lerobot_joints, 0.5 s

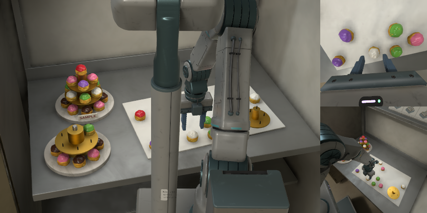R joints 6 31 15 120 -15 30 9, 486 47 68, 0 0 -100, 17 -99 0, 50. Torso joints 537. Camera -719 163 1068, 79 0 -61, 0 -100 1
{"j1.pos": 6.3, "j2.pos": 30.8, "j3.pos": 14.9, "j4.pos": 120.4, "j5.pos": -14.7, "j6.pos": 30.4, "j7.pos": 9.4, "grip.pos": 46, "t1.pos": 537.0}

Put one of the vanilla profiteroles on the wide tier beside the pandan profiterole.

{"j1.pos": 5.5, "j2.pos": 32.6, "j3.pos": 13.8, "j4.pos": 120.4, "j5.pos": -15.5, "j6.pos": 28.6, "j7.pos": 10.1, "grip.pos": 46, "t1.pos": 537.0}
